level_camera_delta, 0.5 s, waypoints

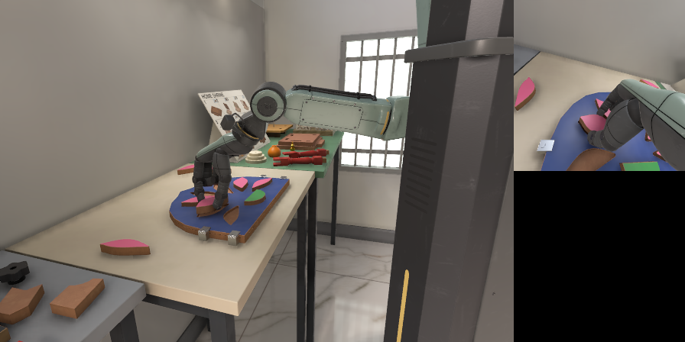R -120 255 648, -17 97 -20, -75 0 66, 22, tips 20 27 149, 20 82 150, 8 54 76, -13 52 67. Base. Camera 302, -1 28 96, 100 4 0

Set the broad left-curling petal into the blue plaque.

R500509501500500500485t501511498i501491498m500500500r500500500 B500500500
